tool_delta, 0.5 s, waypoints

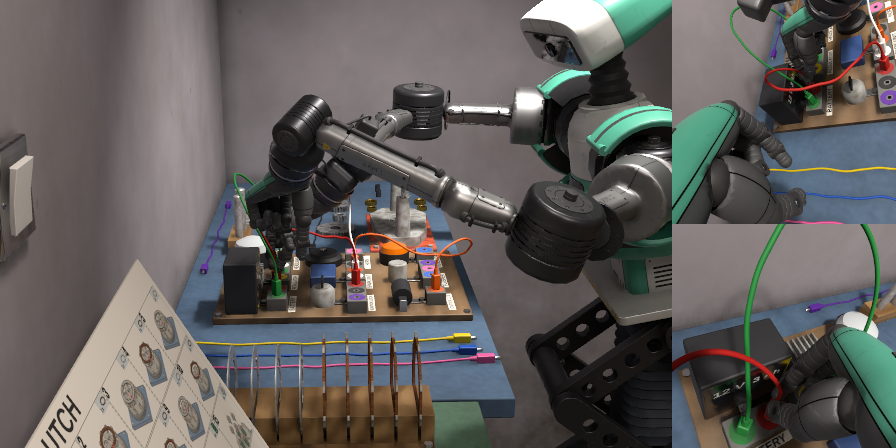R -104 519 1490, -26 94 -24, -68 0 74, 0, tips 15 40 124, 16 55 125, 7 44 70, -10 40 62, -21 39 56. L -65 425 1287, 8 100 4, 47 0 -88, 11, tips 15 -28 124, 15 -65 125, 6 -44 74, -10 -40 66, -21 -39 59. Base. Camera 591, 0 29 96, 100 2 0

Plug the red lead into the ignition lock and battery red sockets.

R492499514503500493500t502523490i504478490m500500495r500501496l500500497 L500500500500500500499t501500500i500500500m500500500r500500500l500500500 B500500500
